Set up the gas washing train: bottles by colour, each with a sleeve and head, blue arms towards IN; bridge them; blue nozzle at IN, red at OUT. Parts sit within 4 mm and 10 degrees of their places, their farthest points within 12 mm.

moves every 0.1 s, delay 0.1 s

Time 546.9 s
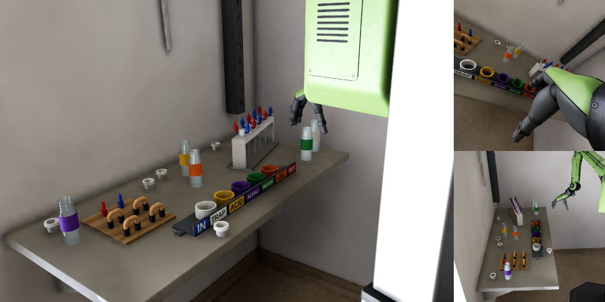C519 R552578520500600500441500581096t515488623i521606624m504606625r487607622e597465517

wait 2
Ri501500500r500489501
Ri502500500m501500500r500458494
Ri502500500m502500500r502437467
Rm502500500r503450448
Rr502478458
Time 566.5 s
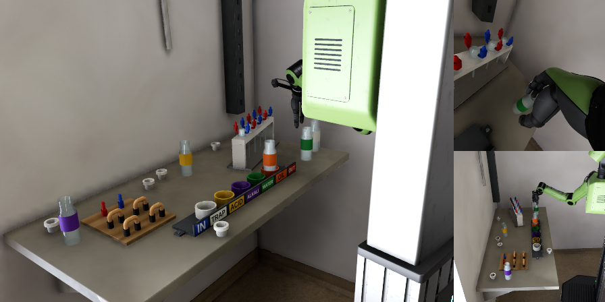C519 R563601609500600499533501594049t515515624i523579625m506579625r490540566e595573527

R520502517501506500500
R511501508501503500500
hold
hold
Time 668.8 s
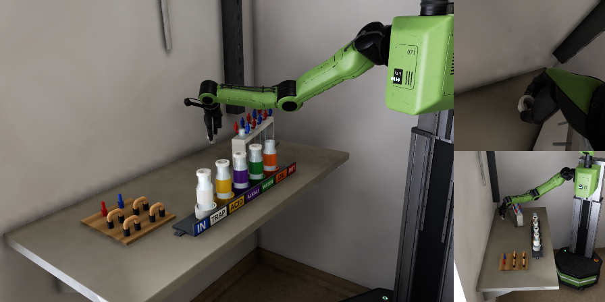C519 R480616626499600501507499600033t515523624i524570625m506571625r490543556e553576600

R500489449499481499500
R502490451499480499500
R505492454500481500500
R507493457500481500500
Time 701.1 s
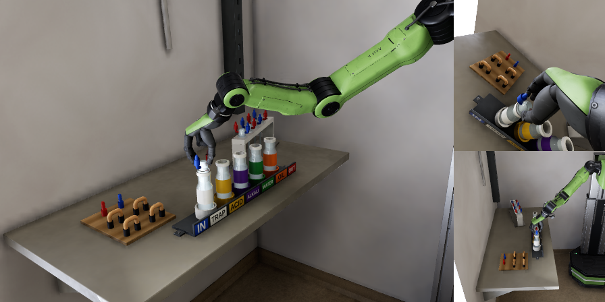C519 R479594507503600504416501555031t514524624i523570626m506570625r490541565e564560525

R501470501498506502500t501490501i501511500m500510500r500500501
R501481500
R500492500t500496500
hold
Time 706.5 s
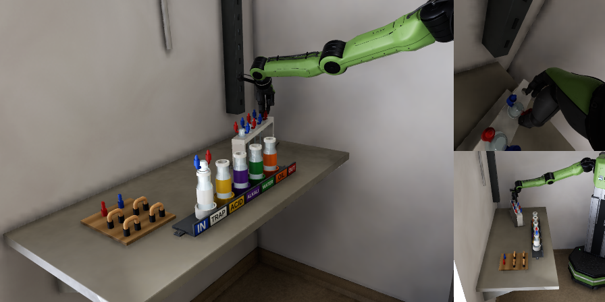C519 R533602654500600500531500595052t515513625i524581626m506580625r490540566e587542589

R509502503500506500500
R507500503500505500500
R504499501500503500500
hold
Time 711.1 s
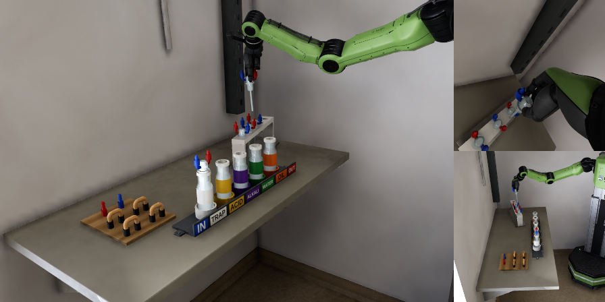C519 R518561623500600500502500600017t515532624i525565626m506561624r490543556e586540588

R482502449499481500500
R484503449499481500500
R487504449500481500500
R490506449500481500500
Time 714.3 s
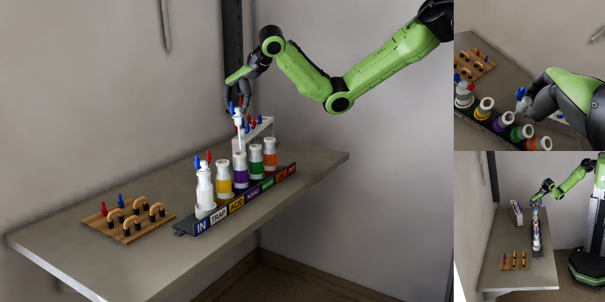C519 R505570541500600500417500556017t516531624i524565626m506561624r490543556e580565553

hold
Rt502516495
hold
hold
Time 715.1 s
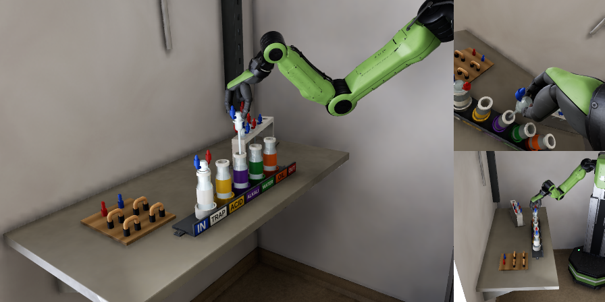C519 R506577543497600498421499562017t516531624i524565625m506561624r490543556e584569555

R501532501
R500532500500499501500
R500528499500498501500
R500523499500498500500
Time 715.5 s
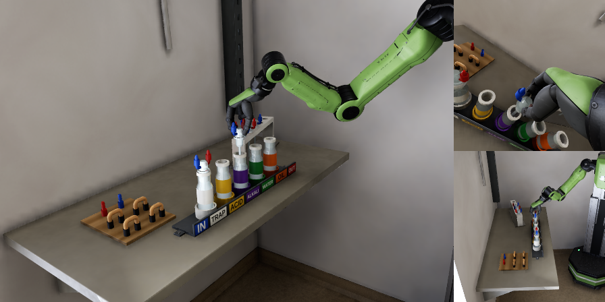C519 R506589543496600497421498561017t516531624i524565625m506561624r490543556e589573557

R500517500500498500500t503517495
R500512500
R501510499500499500500
R501512499500499500500t502518494
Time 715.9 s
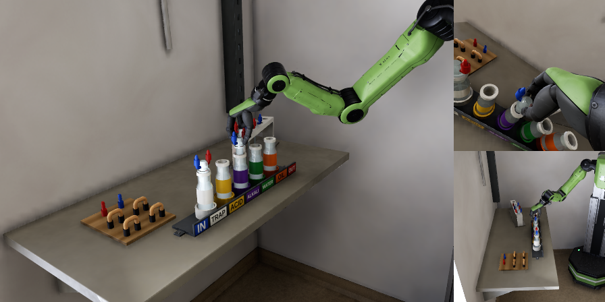C519 R506595543495600497420498559017t516531624i524565625m506561624r490543556e592575557

R500515500500499499500t503521493i497487496m499493497
R500517501500499499500t503524491i497485495m499492496
R500517500500498499500t503525491i497484495m500491496
R500515500t503526490m500491496
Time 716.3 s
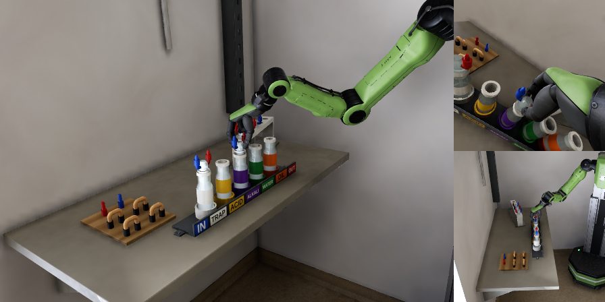C519 R506599543495600497419498558017t516531624i523565625m505561624r490543556e593576557

R500511501
hold
hold
hold
R500504501t502513496i499491498m500495498
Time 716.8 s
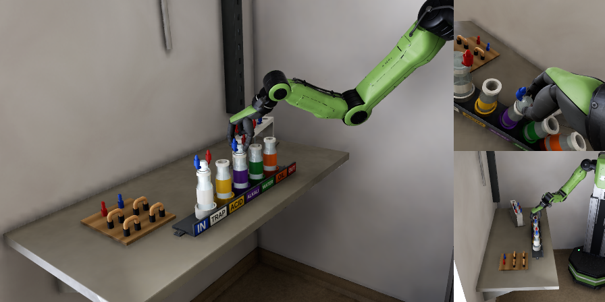C519 R506600543495600497418497557016t515532624i523565625m506561624r490543556e594577558

R501501501t501500500i500499500m500499500
R500500500500501499500t500498500i500501500m500502500
Rt500498500i500503500m500503500
Rt500497500i500504500m500504500
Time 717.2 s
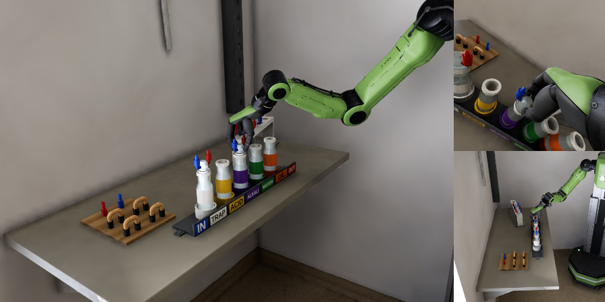C519 R506600543496600497418498558020t516529624i524567626m506562624r490543556e594577558

Rt500495500i500504500m500506500r500499502
Ri500502500m500505501r500498506
Rm500504501r500497507
R500500501i500499500r500498506
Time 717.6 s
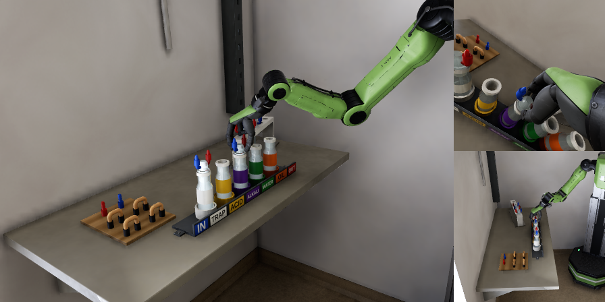C519 R506600543496600497418498558030t515525624i524571626m506568625r490541560e594577557

Rt500499500m501501500r500499505
Rr500500503
hold
Rr500500501
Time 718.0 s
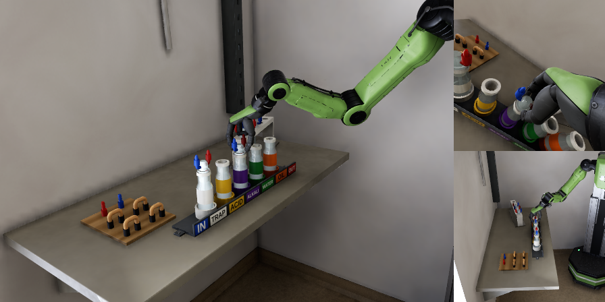C519 R506600543496600497419498558031t515524624i524570626m507570625r490540565e594577558

hold
R500494500r500500501
R500483500501500499500r500501501
R499471499502500497500
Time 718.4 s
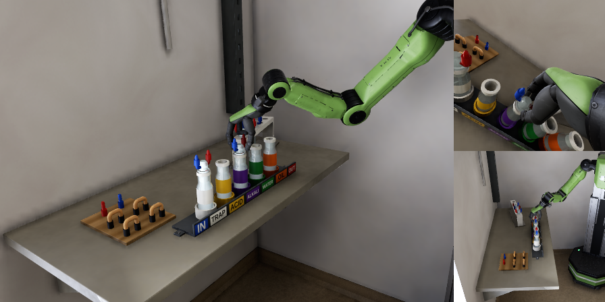C519 R506599543496600497419498558031t515524624i524570626m507570625r490540566e594576558

R499463499502500496500
R499463499502500497500t500491500i500509499m500509500r500500499
R500470500t500489500i500510499m500511500
R501482501i500508500
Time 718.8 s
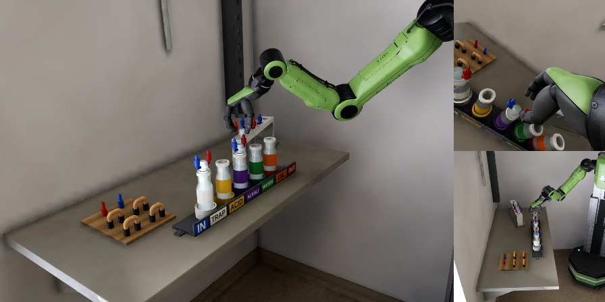C519 R506584543500600500418500558040t515520624i524575625m507575625r490541566e587572556

R501492501
hold
Rt500500501
hold
B500500497
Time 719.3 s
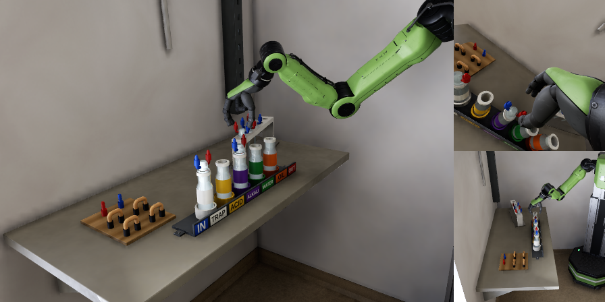C519 R506581543500600500419500558052t515513625i524580626m507581625r490541566e585570555

B500500486
B500500471
B500500455
R501500502 B500500443
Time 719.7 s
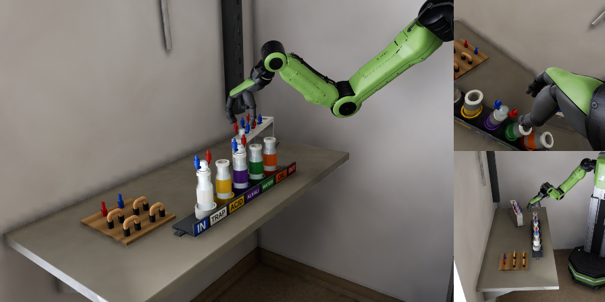C519 R509581552500600501422500562052t515513625i524580626m507581625r490541566e587570559

R501500501500501500500 B500500434
B500500428
R500500500 B500500425
B500500426
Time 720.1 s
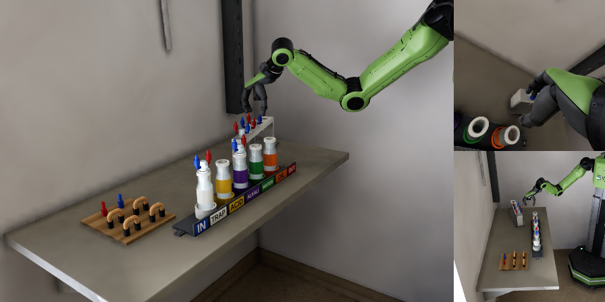C519 R523581584500600500436500577052t515513625i524580626m507581625r490541566e600570574

B500500429
B500500436
B500500447
B500500460
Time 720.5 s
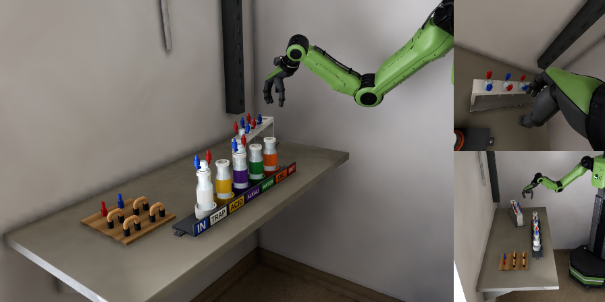C519 R542581613500600500453500588052t515513625i524580626m507581625r490541566e617570588

R499500499 B500500474
hold
R499500498500499500500
hold
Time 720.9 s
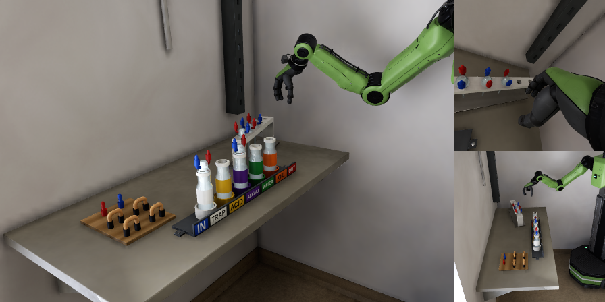C519 R550581621500600500458500591052t515513625i524580626m507581625r490541566e624570593

hold
hold
hold
R492503508
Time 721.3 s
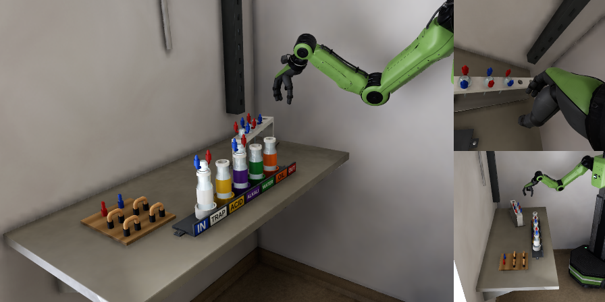C519 R549581621500600500458500591052t515513625i524580626m507581625r490541566e624570593

R483507517500498500500
R473511527500497500500
R468514533500495500500
R466514535500494500500
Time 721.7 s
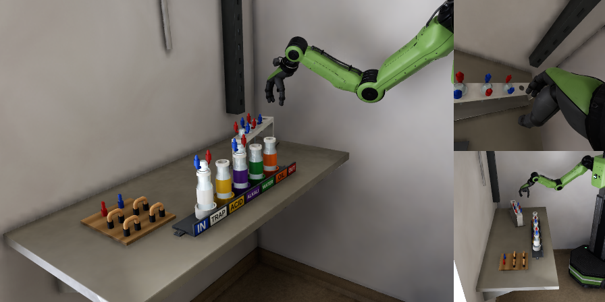C519 R541585629501600500455501589052t515513625i524580626m507581625r490541566e620567593

R467513534501493501500
R470512531501492501500
R474511527501492501500
R479508522500493501500
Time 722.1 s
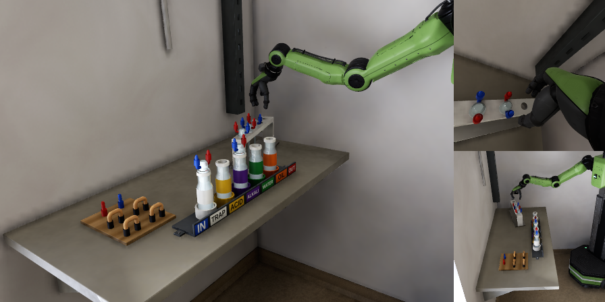C519 R528590642501600500446501584052t515513625i524580626m507581625r490541566e609557592

R484506517500494501500
R491503509
hold
hold
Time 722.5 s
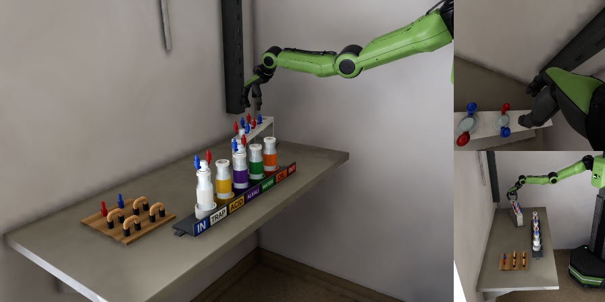C519 R522593647500600499440501580052t515513625i524580626m507581625r490541566e601545592

hold
R500510500501499500500
R500520500501498500500
R499524499501498500500
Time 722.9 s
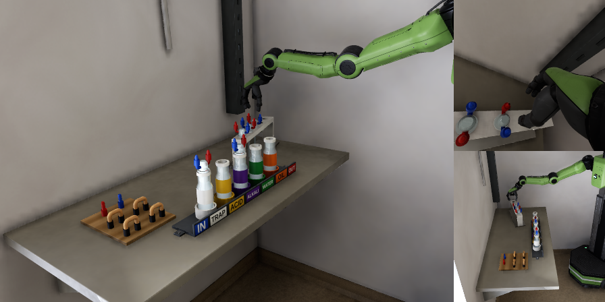C519 R522595648500600500439500580052t515513625i524580626m507581625r490541566e601546592

R499520499500498500500
R501515498
R502510497500500500500
R504506493500501500500
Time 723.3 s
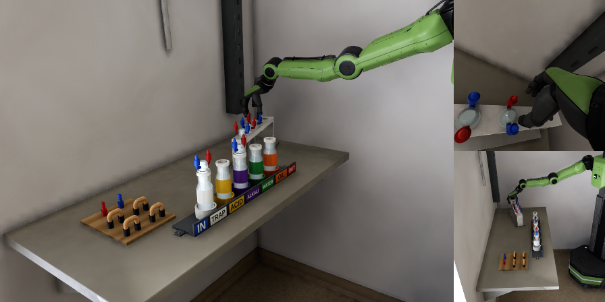C519 R522604647500600500438500578052t515513625i524580626m507581625r490541566e601547591

R505502490500502500500
R503500487
R499499487500500500500
R496499487500498500500
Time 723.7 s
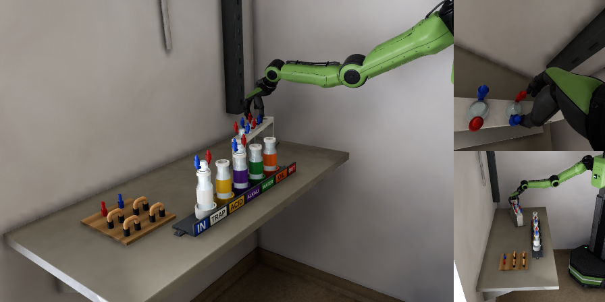C519 R523604642500600500439500579052t515514625i524580626m507581625r490541566e605554590

R493500489500497500500
R491500490500496500500
R489499492500495500500
R487500494500495500500
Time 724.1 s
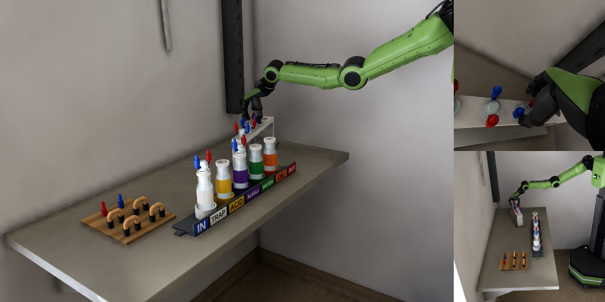C519 R521604638500600500435500576052t515514625i524580626m507581625r490541566e604555588

R487500497500495500500
R487500499500495500500
R488499500500495500500
R492499500500496500500
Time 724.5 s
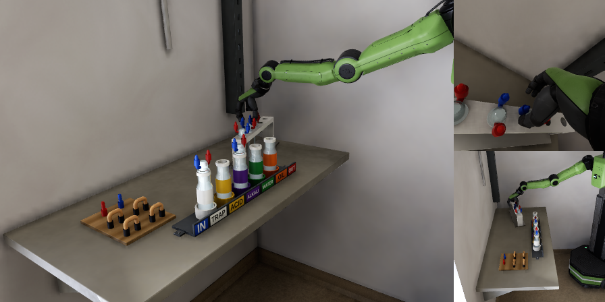C519 R515604637500600500430500571052t515513625i524580626m507581625r490541566e599549587

R496499501
R499500501
hold
R500500500501500500500
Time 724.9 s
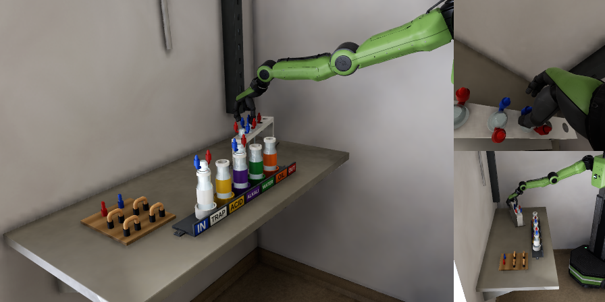C519 R514604637500600500428500569052t515513625i524580626m507581625r490541566e596543587

R500500500
R500500500500500500500
R500500500
hold
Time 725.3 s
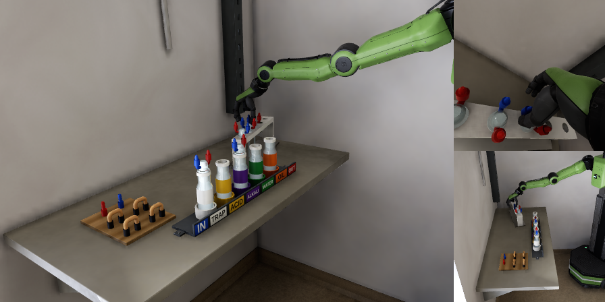C519 R514604637500600500428500569052t515513625i524580626m507581625r490541566e596543587

hold
R504500498500502500500
R508501497500504500500
R511502497500505500500
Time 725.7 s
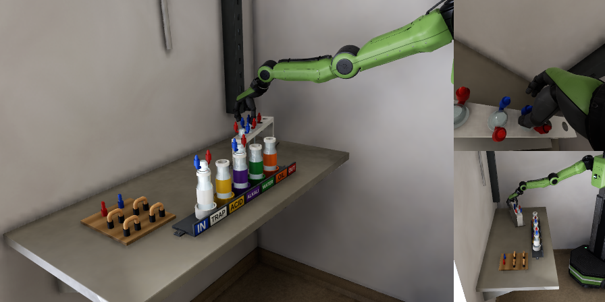C519 R515604637500600500429500570052t515513625i524580626m507581625r490541566e597545587

R511501498500504500500
R511503498500504500500
R510504499500504500500t500504500i500496500m500496500
R510504500500504500500t500505500i500495500m500495500
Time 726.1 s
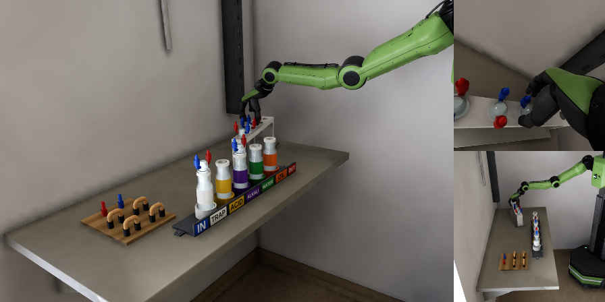C519 R520605636500600500434499575051t515514625i524579626m507580625r490541566e604555587

R509503501
R506502501500502500500t500506499i500497500
R502501500t500512498i499494499m500495499r500500497
Rt500499500i500501500m500499500r500500501
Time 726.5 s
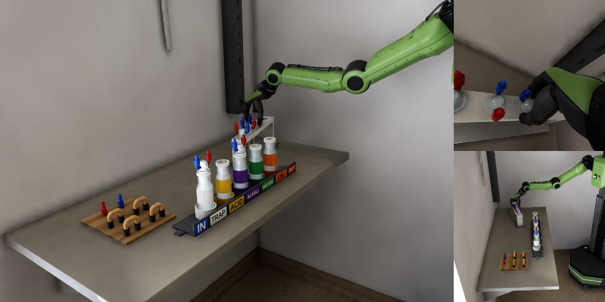C519 R522606637499600500436499577040t515520624i524574626m507576625r490541565e606558588

Rt500501500i500496500m500497500
Rt500507501i500489501m500490501
Rt500511500i500488500m500489500
Rt500510500i500493499m500489500
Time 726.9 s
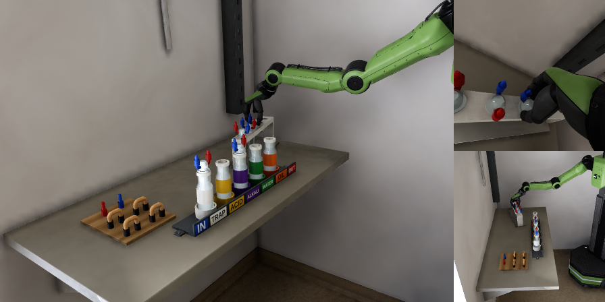C519 R522606637500600500436500577022t515528625i524564626m507566626r490541566e606558588

Rt500499500i500496500m500497500
Rt500509497i499495499m499496498r500500499
Rt501519494i499491497m499492496r500500497
Rt502524492i498489496m499490495
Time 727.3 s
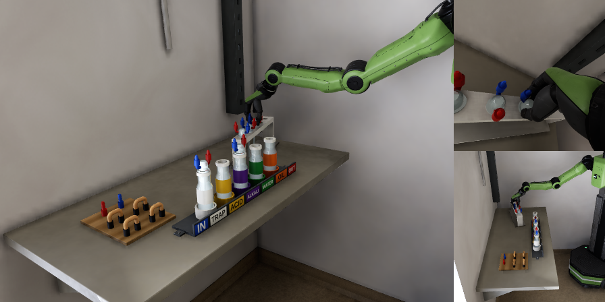C519 R522606637500600500436500577018t515529624i523561625m506564625r490541565e606558588

Ri499490496r500500497
Rt502523492i498489497m500489496r500500497
hold
Ri498489496r500500497
